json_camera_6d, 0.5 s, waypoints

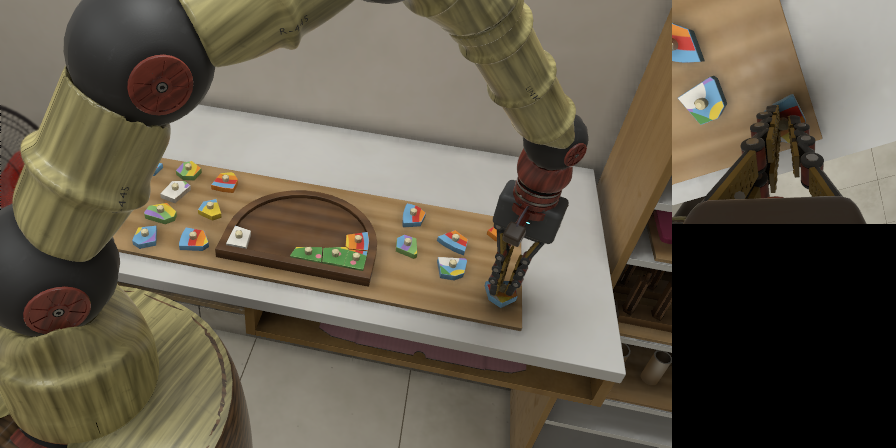R 275 94 1025, -6 74 66, 87 36 -33, 9. Base. Camera 792, 5 -74 -67
{"arm": {"position": [0.275, 0.094, 1.025], "rotation": [0.484, -0.561, 0.672, 0.873, 0.362, -0.327], "gripper": 0.009}, "base": [0.000, 0.000, 0.000]}

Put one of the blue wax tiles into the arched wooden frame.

{"arm": {"position": [0.181, 0.035, 1.018], "rotation": [0.260, -0.629, 0.732, 0.964, 0.214, -0.159], "gripper": 0.000}, "base": [0.000, 0.000, 0.000]}
